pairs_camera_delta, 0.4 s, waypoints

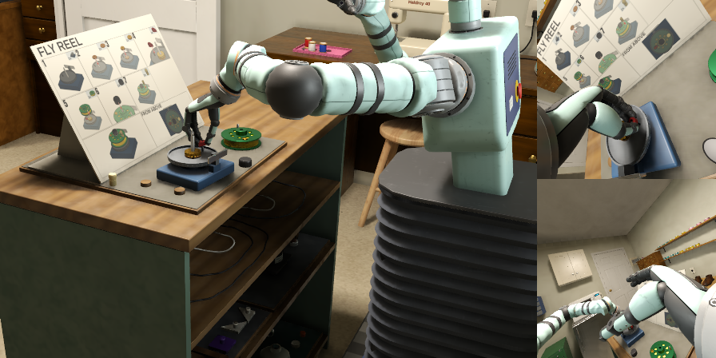R 155 -412 1623, -9 52 -85, -90 -40 -15, 81, tips 13 -10 103, 18 89 104, 3 90 105. L -139 -84 1469, -3 91 40, 97 13 -23, 7, tips 13 -29 105, 20 -48 105, 5 -49 105. Camera 601, 3 -92 -40

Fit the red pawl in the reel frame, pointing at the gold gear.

R: position x=+0 y=+0 z=+0 rotation rx=+0.0 ry=+0.0 rz=+0.1 | L: position x=+0 y=+9 z=+4 rotation rx=+0.0 ry=+0.0 rz=-0.1 grip=-7 thumb thumb_x=-1 thumb_y=-7 thumb_z=-2 index index_x=+0 index_y=+2 index_z=-1 middle middle_x=+0 middle_y=+5 middle_z=-2
